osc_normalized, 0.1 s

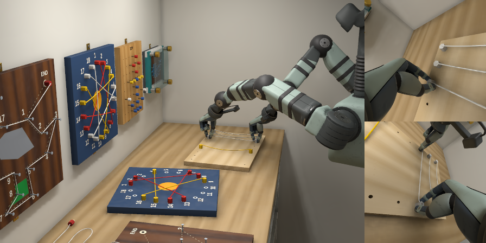R 487 -62 855, 0 -1 -100, 97 -23 1, 2, tips 12 29 105, 13 49 106, 6 37 54, -8 35 48. L 682 2 855, 0 -1 -100, -97 23 0, 1, tips 12 -30 105, 13 -50 105, 6 -37 53, -8 -34 48. Base. Camera -395 1689 1482, 56 -78 -27, -81 -58 -1

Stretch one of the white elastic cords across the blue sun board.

[0.001, 0.001, 0.046, 0.000, 0.000, 0.000, 0.99, 0.000, 0.000, 0.000, 0.000, 0.000, 0.000, 0.000, 0.003, -0.007, 0.000, 0.006, -0.007, 0.000, 0.001, 0.042, 0.000, 0.000, 0.000, 1.00, 0.000, 0.000, 0.000, 0.000, 0.000, 0.000, 0.000, 0.000, 0.000, 0.000, 0.000, 0.000, 0.000, 0.000, 0.000]
